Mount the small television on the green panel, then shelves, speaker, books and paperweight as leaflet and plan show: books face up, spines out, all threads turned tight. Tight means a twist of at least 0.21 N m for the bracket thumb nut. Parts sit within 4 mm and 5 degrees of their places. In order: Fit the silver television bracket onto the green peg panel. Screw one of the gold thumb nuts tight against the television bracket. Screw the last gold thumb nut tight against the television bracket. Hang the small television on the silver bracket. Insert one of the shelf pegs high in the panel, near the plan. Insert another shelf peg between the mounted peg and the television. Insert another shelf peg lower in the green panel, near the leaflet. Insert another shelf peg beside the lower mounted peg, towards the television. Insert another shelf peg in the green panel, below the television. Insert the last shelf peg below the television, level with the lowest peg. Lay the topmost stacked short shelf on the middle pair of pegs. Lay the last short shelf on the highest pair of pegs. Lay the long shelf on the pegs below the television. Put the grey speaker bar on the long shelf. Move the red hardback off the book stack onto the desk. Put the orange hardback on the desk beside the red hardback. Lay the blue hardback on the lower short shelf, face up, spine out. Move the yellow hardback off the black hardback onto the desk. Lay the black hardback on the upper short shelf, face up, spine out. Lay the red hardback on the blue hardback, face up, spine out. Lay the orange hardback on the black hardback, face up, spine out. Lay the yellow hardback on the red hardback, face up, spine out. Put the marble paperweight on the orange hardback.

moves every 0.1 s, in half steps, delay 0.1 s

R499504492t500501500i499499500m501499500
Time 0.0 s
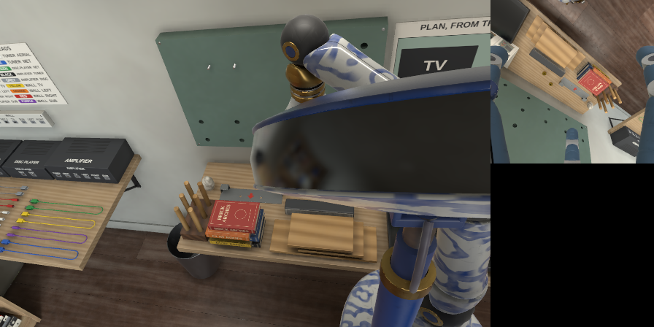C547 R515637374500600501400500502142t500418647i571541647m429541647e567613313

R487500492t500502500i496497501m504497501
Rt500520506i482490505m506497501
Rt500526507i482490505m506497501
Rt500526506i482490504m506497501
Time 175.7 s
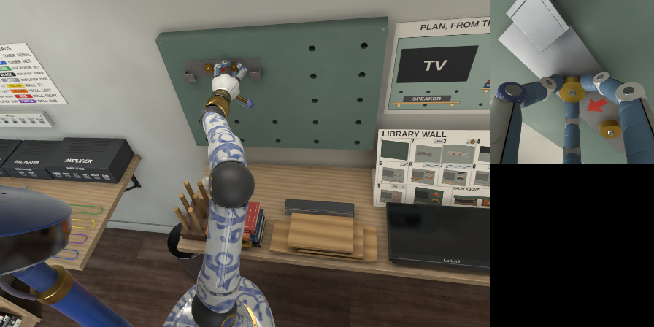C547 R465660501522500598406525521022t500481647i516509646m482510646e472643363

R496502501523498608500
R496500501523500608500
R496500501523500608500
R496500501524498610500
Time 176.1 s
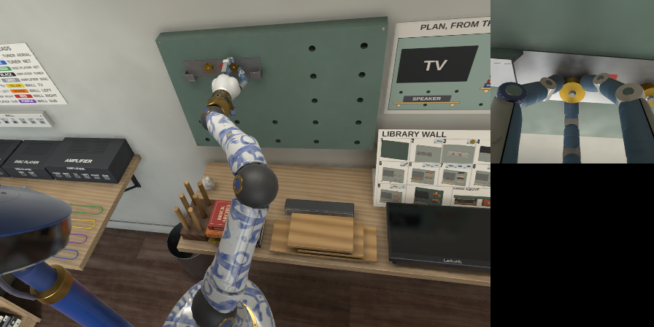C547 R465660501522501598418446518022t500481647i516510646m482509646e484650366

R498498501525498608500
R498498501525500608500
R498498501523500608500e548578537
R498498501523498608500
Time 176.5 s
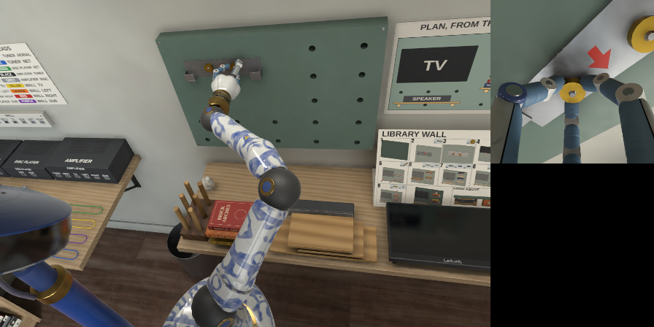C547 R465660501521501598484401504022t500482647i516510646m482510646e496662371

R498498501525498608500i482490490m519488489
R498498501525500608500i480492490
R498498501525500608500i479495490m517484489
R499496498525500608500i477498490m514481489
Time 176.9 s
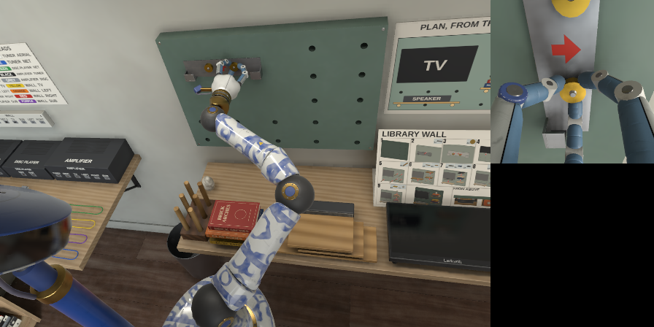C547 R465660501521501598561421488022t500483646i518505646m485514646e503680379

R499496498524500606500i476501490m512478489
R500500500491500459500i475504490m511475489
Ri478507491m510472489
R504506499
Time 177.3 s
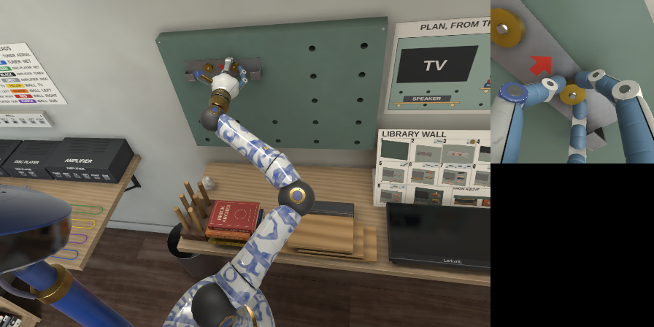C547 R464660501520501598585450483021t500483646i515504646m484517646e503687383

Ri486498493
hold
R501500502500500500500i488495494m517476487
hold
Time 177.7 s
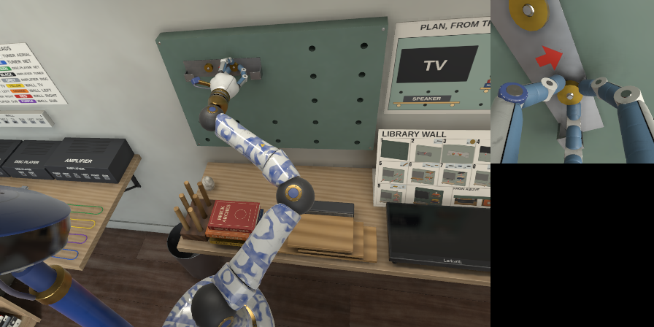C547 R464659501520500598577438484022t500482647i510511645m480514647e503683382

Ri490496495
hold
R500500500500500500500
Ri491497496m518477486
hold
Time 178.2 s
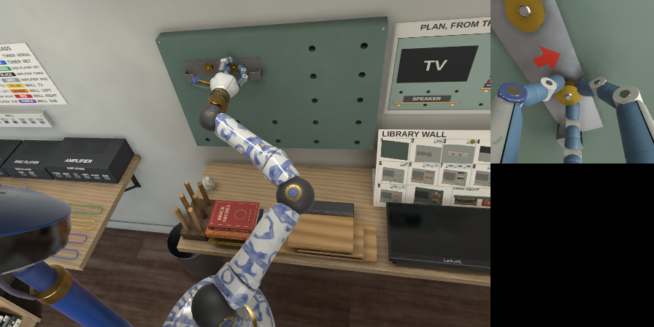C547 R464659501521500598577439484021t500482647i509509645m479513647e503683382

Rt499516492i492497496
hold
Rt500509496i496499498m511490494
Rt500501500i499500500m500500501
Rt500499500i501501500m499500500
Rt500498500i501501500m499500500
Rt500498499i502501499m499500499
Rt500498500i502501500m498500500
Rt500491500i511505501m493503500
Rt500492500i512504501m493502499
